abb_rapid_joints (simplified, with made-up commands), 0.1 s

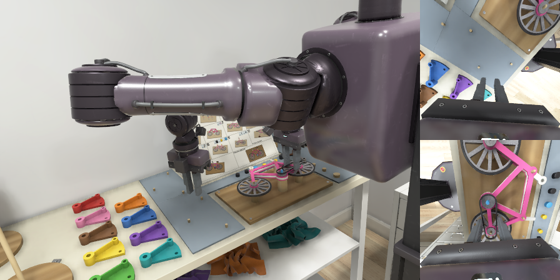R joints 100 25 -113 118 -69 -1 89, 364 -70 890, 0 0 -100, 100 3 0, 32. L joints 112 66 -121 122 -76 2 81, 390 281 930, 0 0 -100, -89 -45 0, 19. Torso joints 738. Base. Camera -305 587 1376, 81 -44 -37, -52 -84 -13
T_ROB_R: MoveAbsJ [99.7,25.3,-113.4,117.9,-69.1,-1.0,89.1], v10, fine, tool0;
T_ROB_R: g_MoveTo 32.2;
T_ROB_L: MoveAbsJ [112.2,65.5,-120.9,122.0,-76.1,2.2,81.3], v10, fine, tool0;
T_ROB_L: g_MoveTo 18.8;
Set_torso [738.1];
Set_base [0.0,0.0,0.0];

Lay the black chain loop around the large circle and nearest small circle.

T_ROB_R: MoveAbsJ [100.7,23.0,-114.0,117.1,-69.8,0.1,89.9], v100, fine, tool0;
T_ROB_R: g_MoveTo 0.3;
T_ROB_L: MoveAbsJ [112.3,65.6,-120.9,122.0,-76.2,2.2,81.3], v10, fine, tool0;
